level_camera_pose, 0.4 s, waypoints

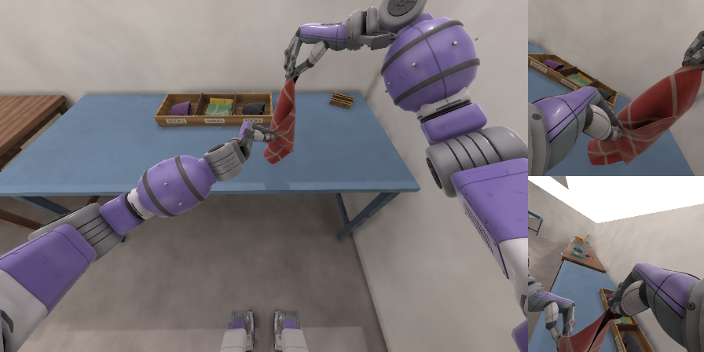R 68 207 472, -48 88 8, -78 -47 41, 0, tips 12 42 124, 22 48 125, 4 51 127, -12 47 122. L 20 375 436, 79 44 42, 47 0 -88, 0, tips 13 -40 125, 18 -50 126, 4 -49 126, -13 -47 121. Base. Head 0 54. Camera 600, 0 81 59, 100 0 0
R517552368452588508422453541000t500500500i500500500m500500500r500500500 L505594359579544542547500412000t500500500i500500500m500500500r500500500 B500500500 E500500

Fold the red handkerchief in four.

R518554366454588514430455555000t506521491i497489495m501491495 L498591358572558537543505410000t504477491i501514494m501507496
